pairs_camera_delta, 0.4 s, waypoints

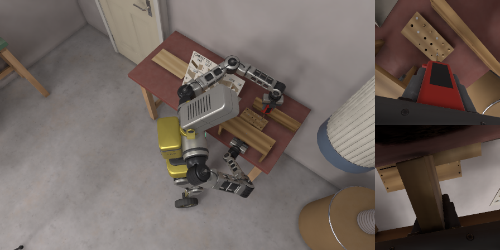R 392 64 1630, 62 -71 33, -78 -55 29, 18. L 499 -105 1533, 2 43 90, 99 12 -8, 42. Base. Camera 1580, -2 -43 -90

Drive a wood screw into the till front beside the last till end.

R: position x=-1 y=-1 z=-2 rotation rx=+0.2 ry=-0.5 rz=+0.1 grip=-18 | L: position x=-1 y=-1 z=-152 rotation rx=+0.1 ry=+0.0 rz=+0.0 grip=-10
